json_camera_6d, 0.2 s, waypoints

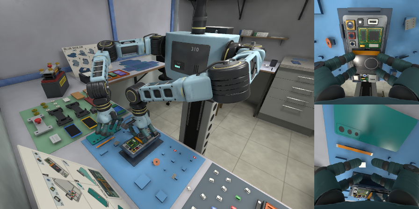R -209 136 668, 12 89 45, 43 -45 78, 17, tips 19 -17 109, 19 16 109, -19 17 109, -19 -17 109. L -66 149 640, 3 87 49, -74 -30 60, 41, tips 19 27 112, 19 -30 115, -19 -30 115, -19 27 112. Base. Camera 506, 0 -86 -52
{"right": {"position": [-0.209, 0.136, 0.668], "rotation": [-0.895, -0.098, 0.435, 0.429, -0.454, 0.781], "gripper": 0.017, "thumb": [0.019, -0.017, 0.109], "index": [0.019, 0.016, 0.109], "middle": [-0.019, 0.017, 0.109], "ring": [-0.019, -0.017, 0.109]}, "left": {"position": [-0.066, 0.149, 0.640], "rotation": [-0.669, 0.383, -0.637, -0.743, -0.304, 0.596], "gripper": 0.041, "thumb": [0.019, 0.027, 0.112], "index": [0.019, -0.030, 0.115], "middle": [-0.019, -0.030, 0.115], "ring": [-0.019, 0.027, 0.112]}, "base": [0.000, 0.000, 0.000]}

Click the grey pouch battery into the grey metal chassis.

{"right": {"position": [-0.208, 0.136, 0.669], "rotation": [-0.895, -0.098, 0.435, 0.429, -0.454, 0.781], "gripper": 0.017, "thumb": [0.019, -0.016, 0.109], "index": [0.019, 0.017, 0.109], "middle": [-0.019, 0.016, 0.109], "ring": [-0.019, -0.016, 0.109]}, "left": {"position": [-0.066, 0.157, 0.645], "rotation": [-0.669, 0.383, -0.638, -0.743, -0.303, 0.597], "gripper": 0.026, "thumb": [0.019, 0.018, 0.108], "index": [0.019, -0.014, 0.108], "middle": [-0.019, -0.014, 0.108], "ring": [-0.019, 0.012, 0.105]}, "base": [0.000, 0.000, 0.000]}
